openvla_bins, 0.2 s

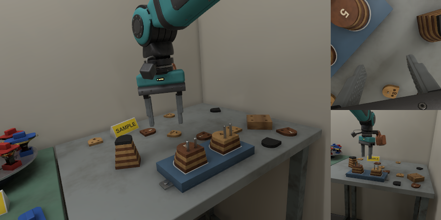R 1 25 509, 11 96 27, -99 10 5, 62. Camera 263, -11 -95 -28

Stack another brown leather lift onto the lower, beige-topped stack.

114 128 158 134 179 144 143
